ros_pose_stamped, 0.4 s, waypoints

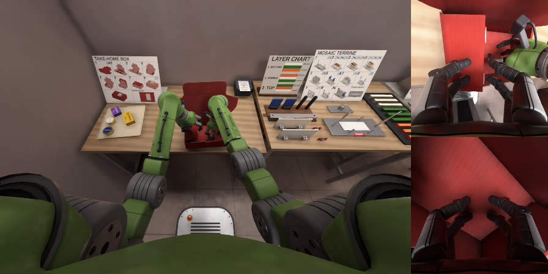R 573 -50 18, 1 3 -100, 72 -69 -2, 31, tips 18 -23 147, 18 24 147, -18 22 146, -18 -22 147. L 541 60 130, 24 -31 -92, 7 -94 33, 30, tips 19 23 146, 18 -23 146, -18 -26 147, -18 23 147. Base. Head 0 57. Camera 98 1 724, 54 0 -84, 0 -100 0
right_pose: {position: {x: 0.5732, y: -0.0496, z: 0.0179}, orientation: {x: -0.920, y: -0.392, z: -0.009, w: 0.014}}
right_gripper: {position: 0.0311}
right_thumb: {thumb_x: 0.0182, thumb_y: -0.0230, thumb_z: 0.1471}
right_index: {index_x: 0.0184, index_y: 0.0241, index_z: 0.1467}
right_middle: {middle_x: -0.0184, middle_y: 0.0220, middle_z: 0.1459}
right_ring: {ring_x: -0.0184, ring_y: -0.0219, ring_z: 0.1466}
left_pose: {position: {x: 0.5408, y: 0.0595, z: 0.1298}, orientation: {x: 0.979, y: 0.053, z: 0.113, w: 0.163}}
left_gripper: {position: 0.0301}
left_thumb: {thumb_x: 0.0185, thumb_y: 0.0231, thumb_z: 0.1465}
left_index: {index_x: 0.0184, index_y: -0.0230, index_z: 0.1465}
left_middle: {middle_x: -0.0184, middle_y: -0.0260, middle_z: 0.1470}
left_ring: {ring_x: -0.0184, ring_y: 0.0225, ring_z: 0.1471}
base: {forward: 0.0000, left: 0.0000, turn_left: 0.000}
head: {pan: 0.001, tilt: 1.002}

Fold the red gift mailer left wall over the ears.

right_pose: {position: {x: 0.5716, y: -0.0499, z: 0.0076}, orientation: {x: -0.921, y: -0.388, z: -0.012, w: 0.022}}
right_gripper: {position: 0.0327}
right_index: {index_x: 0.0184, index_y: 0.0264, index_z: 0.1478}
right_middle: {middle_x: -0.0184, middle_y: 0.0361, middle_z: 0.1498}
right_ring: {ring_x: -0.0184, ring_y: -0.0233, ring_z: 0.1468}
left_pose: {position: {x: 0.5435, y: 0.0506, z: 0.0866}, orientation: {x: 0.975, y: 0.056, z: 0.110, w: 0.185}}
left_gripper: {position: 0.0302}
left_thumb: {thumb_x: 0.0184, thumb_y: 0.0224, thumb_z: 0.1467}
left_index: {index_x: 0.0184, index_y: -0.0232, index_z: 0.1464}
left_middle: {middle_x: -0.0184, middle_y: -0.0202, middle_z: 0.1454}
left_ring: {ring_x: -0.0184, ring_y: 0.0225, ring_z: 0.1465}
base: {forward: -0.0001, left: 0.0000, turn_left: 0.000}
